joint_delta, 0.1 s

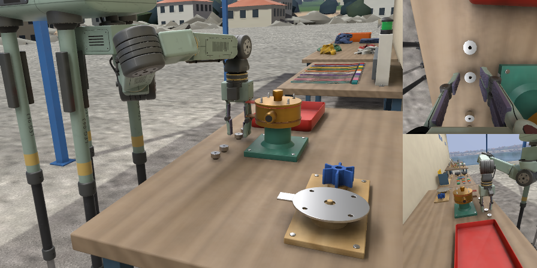R joints 59 108 -77 138 -69 85 -10, 527 73 31, 1 0 -100, 100 0 1, 42. Torso joints 580. Base. Camera 900 -967 350, -41 86 -29, 91 42 -5

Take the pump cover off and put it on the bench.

R506515546480544525487500 B500500500
